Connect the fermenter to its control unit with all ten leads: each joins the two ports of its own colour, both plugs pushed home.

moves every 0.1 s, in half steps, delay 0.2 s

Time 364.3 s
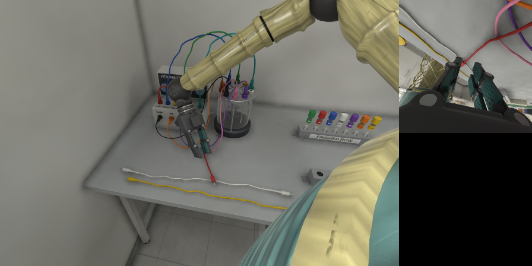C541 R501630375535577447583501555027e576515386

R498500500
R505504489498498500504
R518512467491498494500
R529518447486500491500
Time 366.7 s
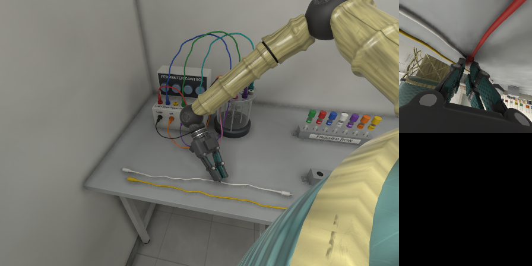C541 R516641357544562435583501556014e579525389

R497506505478500487500
R497506505475500484500e474552504
R495506505475500482500
R497508503481500485500
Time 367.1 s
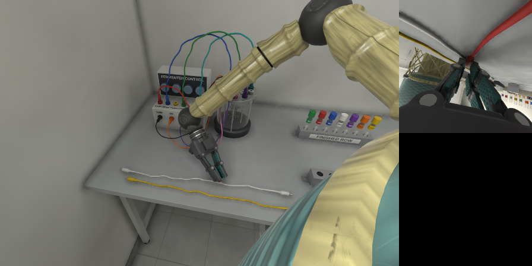C541 R516642358548553430583500556014e575530389

R500514502
R500516498
R500514498500500500500
hold
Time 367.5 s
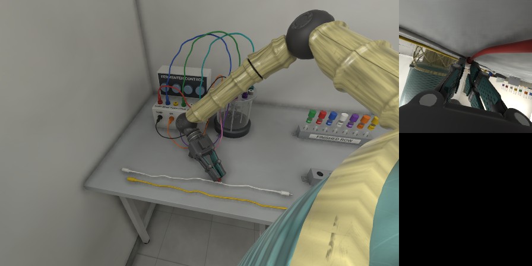C541 R515642359552538423583500556014e571538390

hold
R500514498502500500493
R500514498502500500493
R500514498504500501493
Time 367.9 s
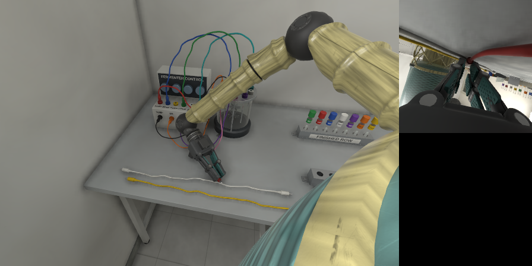C541 R515642359552537423583501556013e570538390

hold
hold
hold
R503512497511500505500e514490501
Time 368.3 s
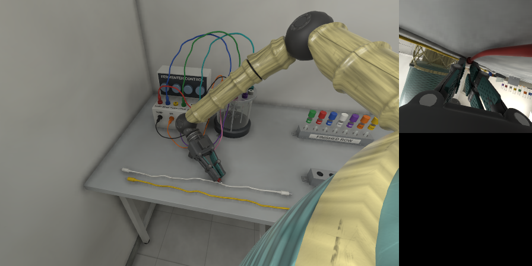C541 R515642359552537423582501557012e570538390

R503510495520500511500
R506508493523502516500
R506506493525502516500
R505506495524502514500
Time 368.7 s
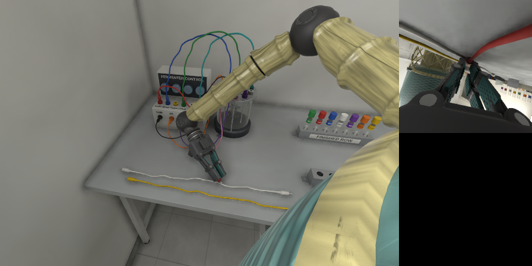C541 R515642358551546427582501557012e573535390

R503504495520500513500
R503504497513500507500
hold
hold
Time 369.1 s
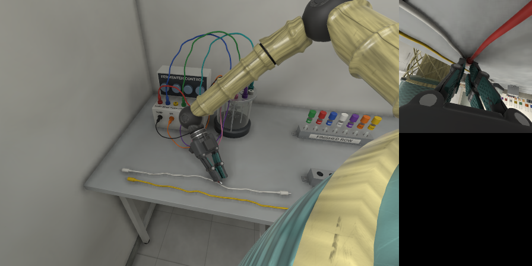C541 R516642357545561435582500557012e578526389

R500504500500500500516
hold
hold
hold
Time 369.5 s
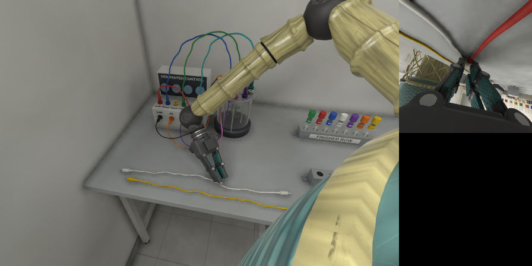C541 R516642357545561435582500557021e578525389

R500504500
R497500505
R494496509
hold
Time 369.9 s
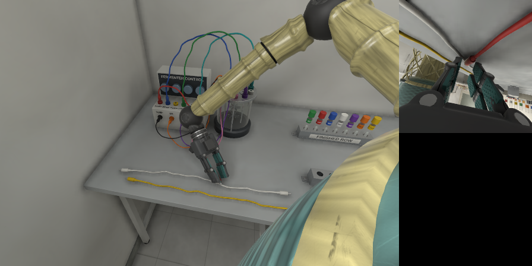C541 R516642357545561435582500557028e578525389

R500498502
hold
hold
R498500500502500500484
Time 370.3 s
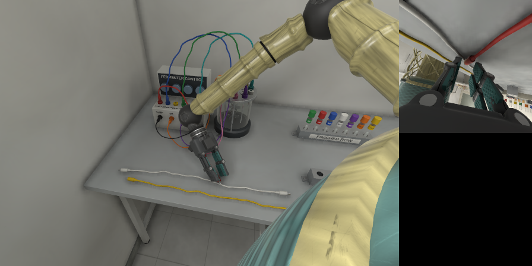C541 R515641358545562435582500557029e578525389

Re506504501
R500500500500500500500
hold
hold
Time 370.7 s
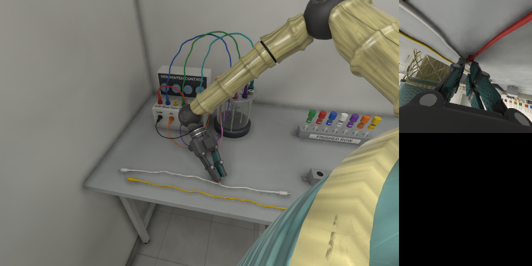C541 R515641358545562436582500557014e578525389

R498504500497500497500
R498508501493500494500
R497508503484500490500
R495510505477500484500
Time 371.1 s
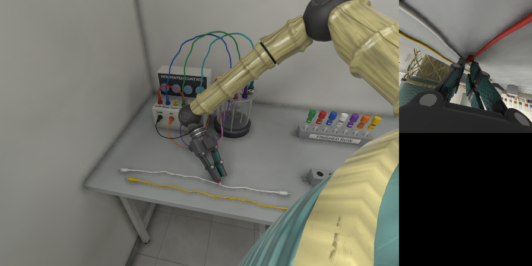C541 R515641359545560434582500557014e578526389

R495510505475500482500
R495510503477500484500
R498514501485500492500
R498520500
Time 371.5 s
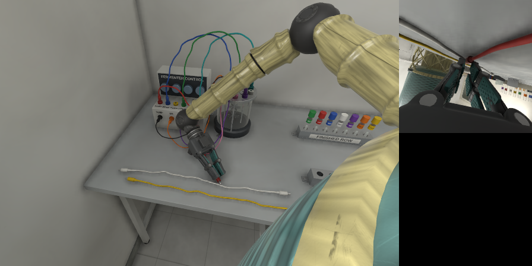C541 R514641360551542425583500556014e572534389

R499518498500500500500
hold
hold
hold
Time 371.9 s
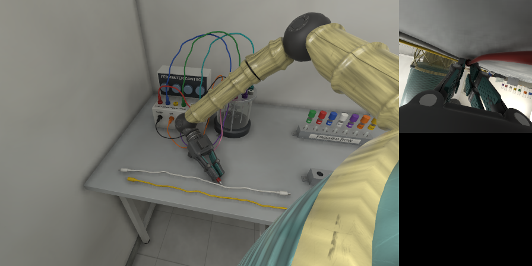C541 R514643361552537423583500556014e569539389

R501506496502500500493
R501506496502500500493
R501506496500500500493
hold
hold
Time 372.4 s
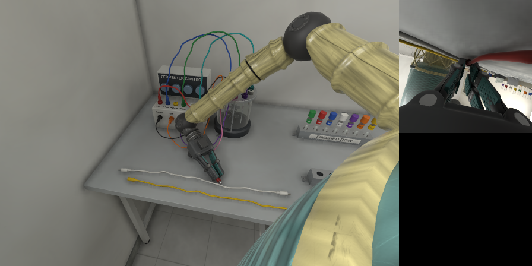C541 R514643360552538423583500556013e569538389

hold
R503480497502498500500e510486500
R501454494503498503500e521460499
R499430485512494509500e522430495
R496418474520490513500e519406488
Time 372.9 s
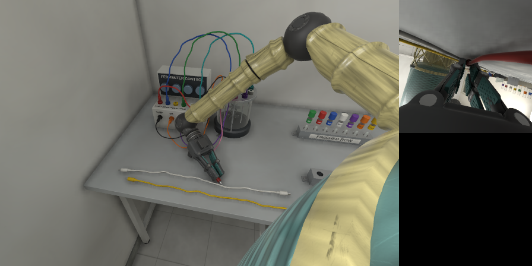C541 R514642360552538424582500557012e570538389

R495412468525486516500e521390480
R496412466527486517500e524388475
R494410466527488518500e528390469
R494408464527488518500e529388462
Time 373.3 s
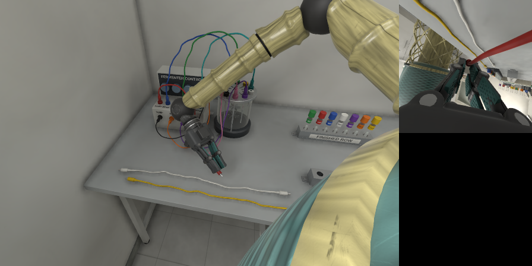C541 R514625355553553434578499562012e575518387

R494404462528488519500e533390456
R494402464528490521500e538394451
R495400468526490520500e545398447
R499400477524492520500e552408444
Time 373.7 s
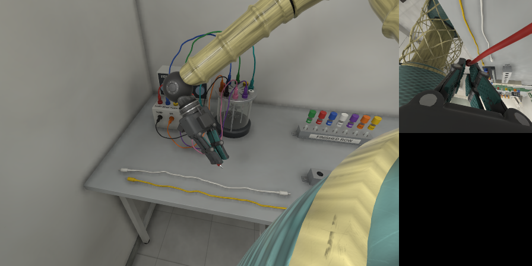C541 R513604347550573453572495569012e581493379

R502404492524492522500e562418445
R504408507526492522500e572428445
R511416525526492522500e580442449
R515424540525492524500e587456452
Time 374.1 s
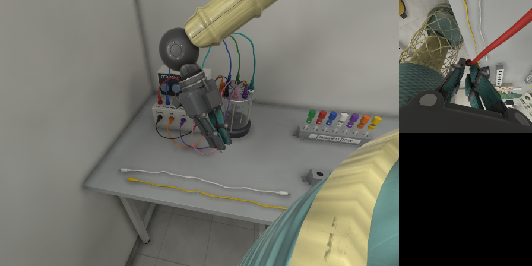C541 R512583342539588473568493573012e593472366

R519432560525492524500e593472460
R522438575525492524500e596488467
R525446588525494524500e597500473
R526456592523494524500e591512478
